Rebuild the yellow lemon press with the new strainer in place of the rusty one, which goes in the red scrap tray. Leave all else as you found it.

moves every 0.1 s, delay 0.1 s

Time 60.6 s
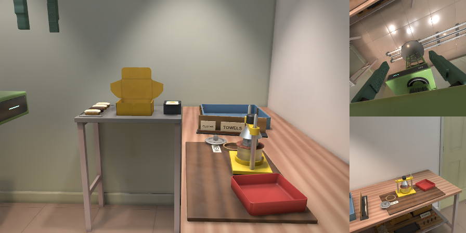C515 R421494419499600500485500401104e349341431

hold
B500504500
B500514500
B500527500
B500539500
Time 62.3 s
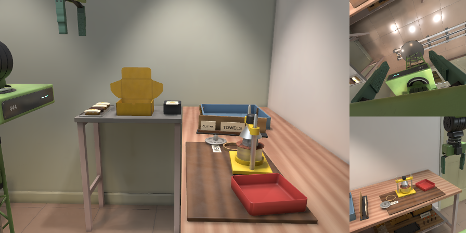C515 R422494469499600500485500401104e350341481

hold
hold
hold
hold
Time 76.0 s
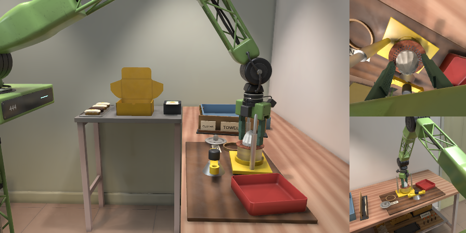C515 R566586479500600500562500421066e492432480

hold
hold
R500502500500500500490
R500502500500500500490
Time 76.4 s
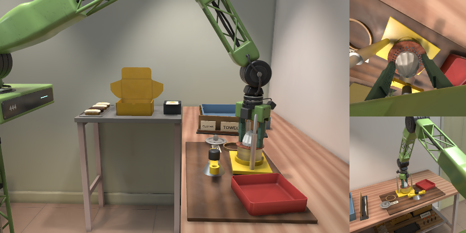C515 R566587479500600500562500421066e493434480

R500502500500500500490
R500501500500500500460
R500501500500500500490
R500500500500500500490
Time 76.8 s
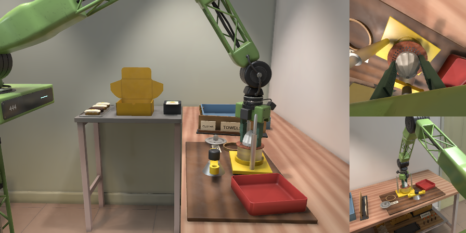C515 R566587479500600500562500421052e493434480

R500499500500500500490
R500495500500500500490
R500489500
R500481500
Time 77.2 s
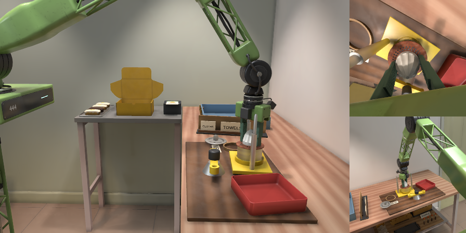C515 R566586479500600500562500421051e493433480

R500475500
R500477500
R500485500
R500494500
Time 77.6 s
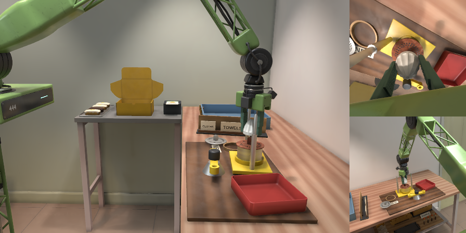C515 R566577479500600500562500421051e489427480

hold
R500499500
hold
hold
hold
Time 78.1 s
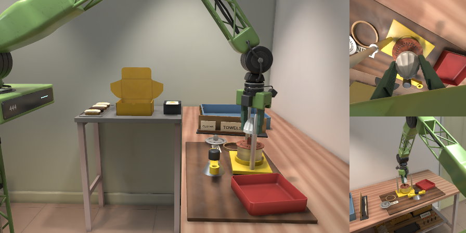C515 R566576479500600500562500421051e489426480

R494500502
R487500504
R475500509
R466501514
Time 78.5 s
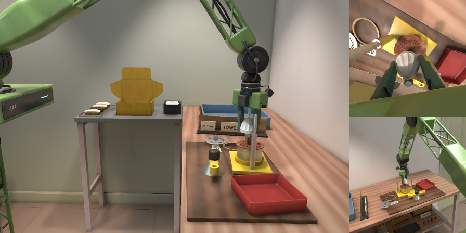C515 R562576480501600500562500421051e488425480

R460502522
R459503530
R463511534
R469519534
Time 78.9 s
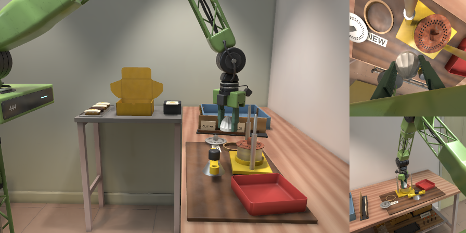C515 R544578492501600500562500421051e483417489

R478533525
R487544515
R494548506
R498543502
